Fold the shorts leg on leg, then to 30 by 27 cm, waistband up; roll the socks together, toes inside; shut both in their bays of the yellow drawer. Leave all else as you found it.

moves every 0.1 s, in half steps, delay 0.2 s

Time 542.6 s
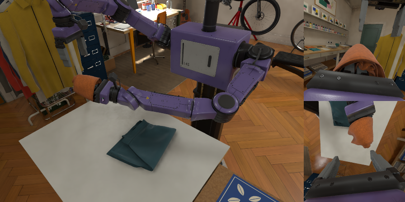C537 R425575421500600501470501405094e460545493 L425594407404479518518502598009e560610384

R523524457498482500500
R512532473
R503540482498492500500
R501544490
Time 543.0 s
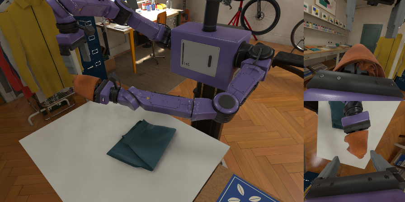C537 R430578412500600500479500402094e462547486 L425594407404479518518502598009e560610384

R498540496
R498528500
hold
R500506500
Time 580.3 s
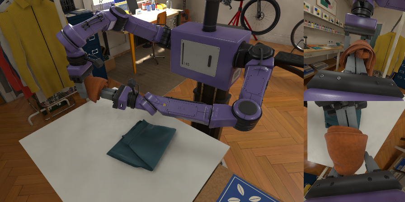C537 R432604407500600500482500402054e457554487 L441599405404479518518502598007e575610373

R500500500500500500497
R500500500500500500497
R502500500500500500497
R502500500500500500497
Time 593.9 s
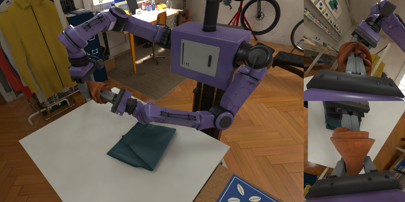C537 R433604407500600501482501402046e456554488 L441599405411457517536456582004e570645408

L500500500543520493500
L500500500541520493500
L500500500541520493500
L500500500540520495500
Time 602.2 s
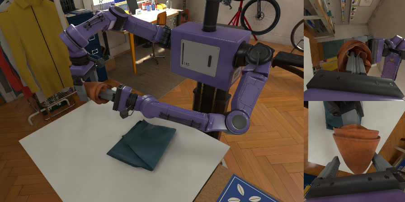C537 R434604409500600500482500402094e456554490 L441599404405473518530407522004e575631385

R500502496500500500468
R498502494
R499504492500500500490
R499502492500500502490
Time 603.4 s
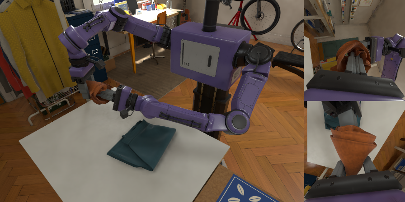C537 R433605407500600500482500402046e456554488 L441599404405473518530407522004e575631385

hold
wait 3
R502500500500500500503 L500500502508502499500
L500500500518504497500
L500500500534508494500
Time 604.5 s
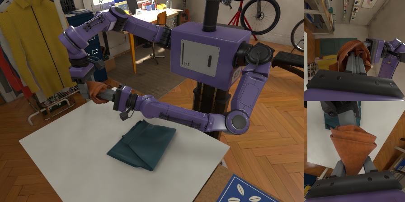C537 R433605407500600500482500402043e456554488 L441599405405473518528404503004e575631386

L500500500573520487500
L500500500573520487500
R502498500500500500503 L500498500573520487500
L500498500573522487500
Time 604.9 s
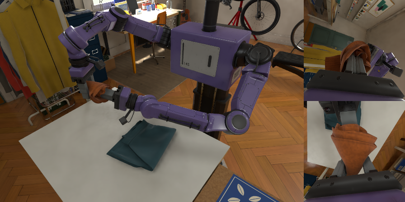C537 R433605407500600500482500402043e456554488 L441599404405473517521407469004e575631386

L500500500571522487500
R500500500500500500497 L500500500565520488500
R500500500 L500500500557516488500
L500500500545512491500
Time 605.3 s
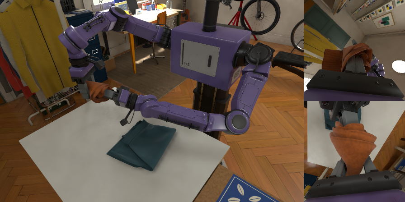C537 R433605407500600500482500402046e456554488 L441599405405473518508428431004e575630385

L500500500535510492500
L500498500522506495500
hold
hold
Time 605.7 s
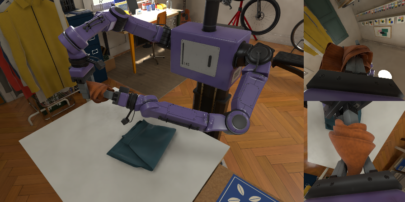C537 R433605407500600500482500402044e456554488 L441599405405473518499447415004e575630385

hold
hold
hold
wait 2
R500500500500500500497
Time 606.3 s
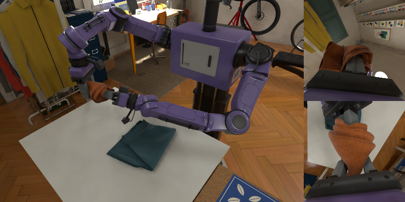C537 R433605407500600500482500402044e456554488 L441599404405473517498450413004e575631385

hold
R500500500500500500497
hold
R502498500500498500497
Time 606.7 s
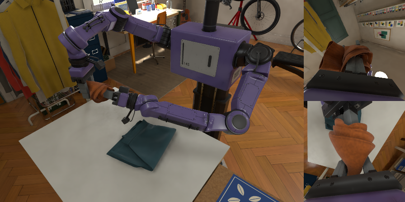C537 R433605407500600500482500402038e456554488 L441599405405473518498450413004e575631385

hold
R502498500500500500497
hold
R500500500500500500497
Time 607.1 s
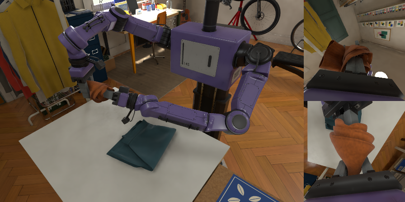C537 R433605407500600500482500402034e456554487 L441599405405473518498450413004e575631385

hold
R500500502500500500497
hold
R502500502500500500497
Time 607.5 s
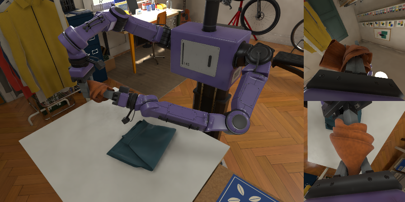C537 R433605407500600501482501402031e457554487 L441599405405473518498450413004e575630385

hold
R502500500500500500497 L500500498
hold
R500498500500500500497
R500498500500500500497
R500500502500500500497
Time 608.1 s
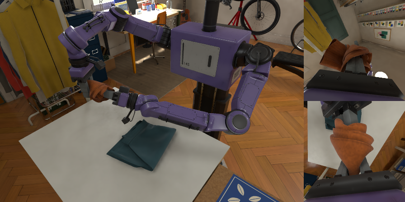C537 R433605407500600501482501402028e457554487 L441599405405473518498450413004e575630385

R502500502500500500497
R502500502500500500497
R502500500498498500497
R500500500498498500497
R500500500500500500497
R500500502500500500497
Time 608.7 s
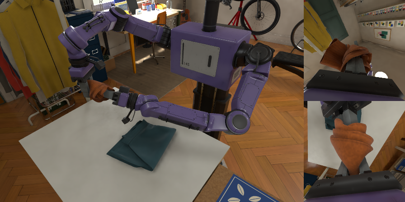C537 R433605407500600500482500402026e456554488 L441599405405473518498450413004e575630385

R502500502500500500497
R502498502500500500497
R502498502500500500497
R502498502500500500497 L498500498500500502514
R500500500500500500497 L498500498500500500509
R500500500500500500497
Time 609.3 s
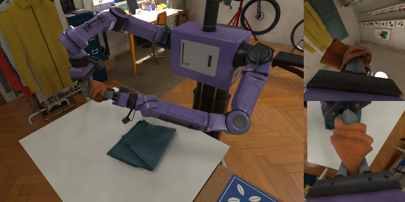C537 R433605407500600500482500402026e457554488 L441599405405473518498450413004e575630385

R500500500500500500497
R502500500500500500497
R502500500500500500497
R502500500500498500497 L502500498
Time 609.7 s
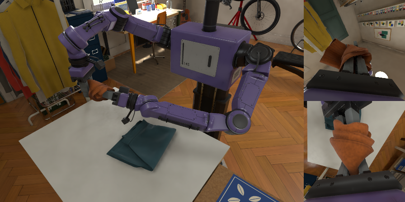C537 R433605407500600500482500402024e457554488 L441599405405473518497450413013e575629384

R502500500500498500497 L504500498
R502500500500500500497 L506502496
R500500500500500500497 L510504497
R500498502500500500497 L516504497
R500498502500500500497 L522506495
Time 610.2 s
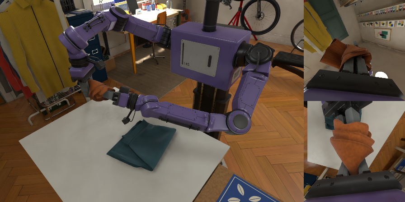C537 R433605407500600500482500402023e457554487 L442599404405474518497450413013e576630384

R500498502500500500497 L526506496
R500500500500500500497 L530506494
R500500500500500500497 L532508496
R500500500500500500497 L536510494
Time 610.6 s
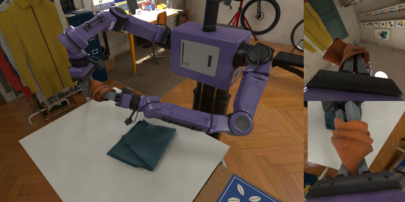C537 R433605407500600501482501402022e457554488 L445600404405474518498450413013e579632384

R500500500500500500497 L538512495
R500500500500500500497 L541510493
R500498500500500500497 L545512493
R500498500500500500497 L547512491
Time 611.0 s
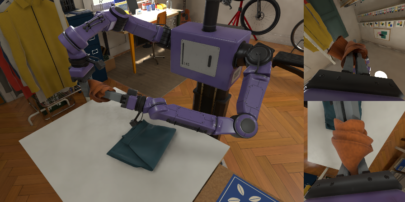C537 R433605407500600501482501402022e457554487 L451602403405474518498450413013e585635383

R502498500500500500497 L547512493
R502500500500500500497 L542510495
R502500500500500500497 L534508496
R500500500
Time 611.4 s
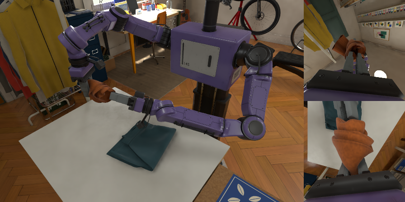C537 R433605407500600501482500402022e457554487 L457604401405474518498450413013e591636382

R500500500500500500497 L510502499
hold
R500500500500500500497
hold
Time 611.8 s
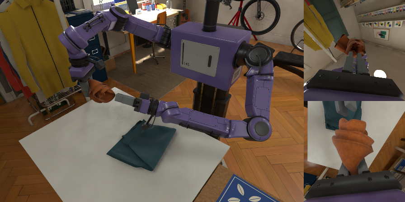C537 R433605407500600500482500402022e457554487 L461605401405474518498450413013e595636381

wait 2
E493503
E471512
E439526
E406540
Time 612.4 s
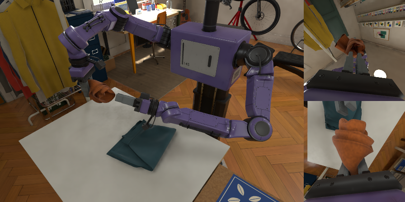C537 R433605407500600500483500402022e457554487 L461605401405473518498450413013e595636381

E385549
E381551
E397544
E429530
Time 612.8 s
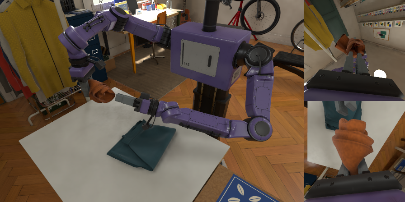C537 R433605407500600500483500402022e457554487 L461605401405473518498450413013e595636381

hold
hold
hold
hold
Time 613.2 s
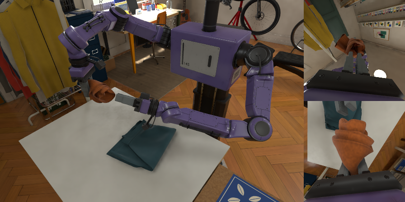C537 R433605407500600500482500402022e457554487 L461605401405473518498450413013e595636381

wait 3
E506500
E519500
E540500
E563500
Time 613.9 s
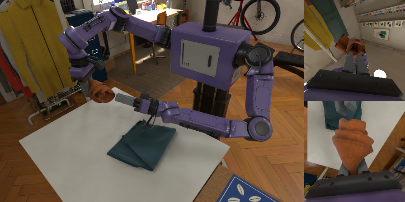C537 R433605407500600500483500402022e457554487 L461605401405473518498450413013e595636381

E586500
E608500
E628500
E646500
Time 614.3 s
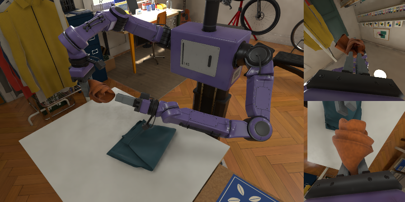C537 R433605407500600500482500402022e457554487 L461605401405473518498450413013e595636381

E661500
R500500500500502500497 E674500
E683500
E688500
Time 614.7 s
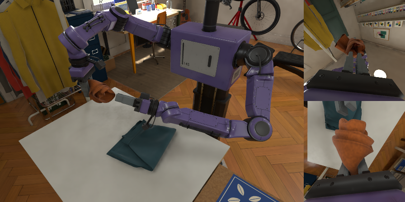C537 R433605407500600500482500402022e457554487 L461605401405473518498450413013e595636381

E690500
E689500
E684500
E675500
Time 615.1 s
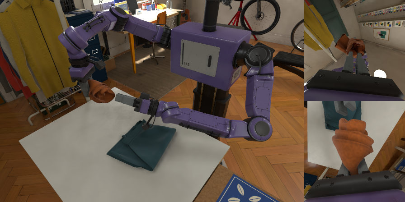C537 R433605407500600500482500402022e457554487 L461605401405473518498450413013e595636381

E664500
E649500
E632500
E611500
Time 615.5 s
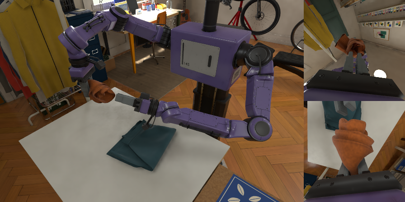C537 R433605407500600500482500402022e457554487 L461605401405473518498450413013e595636381

E589500
E566500
E541500
hold
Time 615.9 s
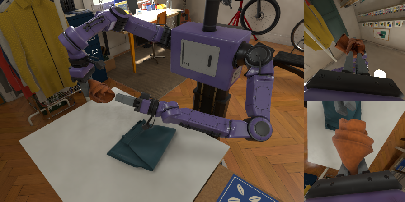C537 R433605407500600500482500402022e457554487 L461605401405473518498450413013e595636381

hold
hold
hold
hold
